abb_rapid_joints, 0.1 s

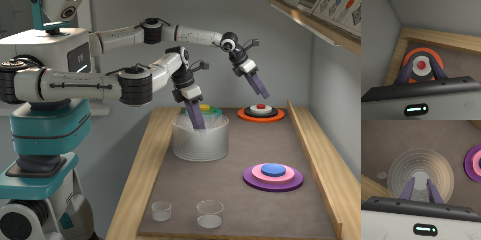R joints 88 3 -86 83 -107 84 -125, 499 88 89, 26 13 -96, 43 -90 0, 41. L joints 101 42 -117 50 -90 51 -145, 723 482 107, 52 21 -83, 38 -92 0, 56. Torso joints 384. Base. Camera 597 -1339 603, -11 94 -32, 99 11 -2
T_ROB_R: MoveAbsJ [87.7,2.9,-85.8,83.3,-106.7,83.8,-125.0], vmax, fine, tool0;
T_ROB_R: g_MoveTo 40.7;
T_ROB_L: MoveAbsJ [100.5,41.5,-116.5,49.5,-89.9,51.1,-144.9], vmax, fine, tool0;
T_ROB_L: g_MoveTo 55.9;
Set_torso [384.2];
Set_base [0.0,0.0,0.0];

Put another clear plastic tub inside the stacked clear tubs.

T_ROB_R: MoveAbsJ [87.7,2.9,-85.8,83.3,-106.7,83.8,-124.7], vmax, fine, tool0;
T_ROB_R: g_MoveTo 49.6;
